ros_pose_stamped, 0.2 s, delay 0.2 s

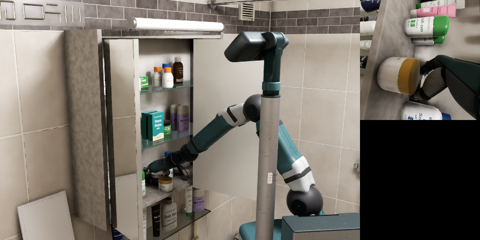R 513 470 38, 70 5 -71, 3 99 10, 51, tips 15 14 124, 21 78 125, 4 82 125. Camera -1052 516 623, 97 -9 -21, -9 -100 0
pose: {position: {x: 0.5135, y: 0.4698, z: 0.0384}, orientation: {x: 0.034, y: 0.924, z: 0.039, w: 0.378}}
gripper: {position: 0.0506}
thumb: {thumb_x: 0.0155, thumb_y: 0.0143, thumb_z: 0.1244}
index: {index_x: 0.0213, index_y: 0.0781, index_z: 0.1253}
middle: {middle_x: 0.0038, middle_y: 0.0818, middle_z: 0.1254}

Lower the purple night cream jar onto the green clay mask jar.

pose: {position: {x: 0.5130, y: 0.4645, z: 0.0489}, orientation: {x: 0.037, y: 0.924, z: 0.041, w: 0.378}}
gripper: {position: 0.0356}
thumb: {thumb_x: 0.0155, thumb_y: 0.0240, thumb_z: 0.1234}
index: {index_x: 0.0212, index_y: 0.0734, index_z: 0.1251}
middle: {middle_x: 0.0040, middle_y: 0.0746, middle_z: 0.1244}
